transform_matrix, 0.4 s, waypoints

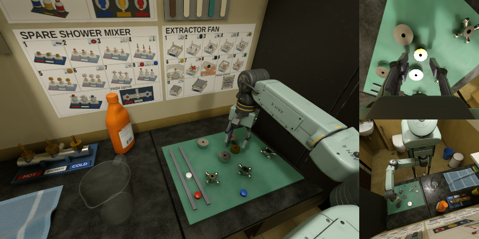R 641 -349 70, 0 0 -100, -80 -59 0, 51. Base. Head -13 34. Camera 242 -21 488, 80 -19 -57, -23 -97 0
matrix: 0.594 -0.804 0.000 0.641 -0.804 -0.594 0.004 -0.349 -0.003 -0.002 -1.000 0.070; gripper: 0.051
base: 0.000 0.000 0.000
head: -0.236 0.600

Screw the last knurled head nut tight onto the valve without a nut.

matrix: 0.595 -0.804 0.000 0.641 -0.804 -0.595 0.004 -0.356 -0.003 -0.002 -1.000 0.060
head: -0.233 0.600
